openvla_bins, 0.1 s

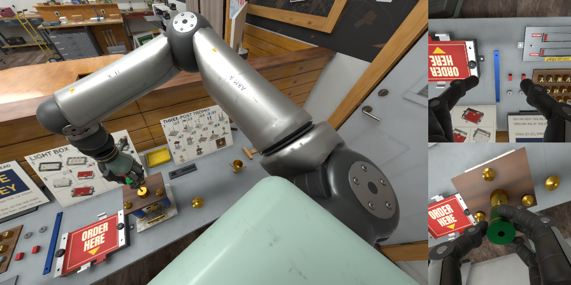R -301 138 520, 2 67 74, 99 -12 9, 29, tips 0 -23 145, 23 7 146, 0 24 146, -23 6 146. L -676 374 365, 0 66 75, -94 26 -22, 55, tips 0 37 144, 23 -102 129, 0 -36 147, -23 -103 129. Base. Camera 786, 0 -66 -75

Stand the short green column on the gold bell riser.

128 129 129 128 128 128 29 128 128 128 128 128 128 128 128 128 128 128 128 128 128 128 128 128 128 113 128 128 128 128 128 128 128 128 128 128 128 128 128 128 128
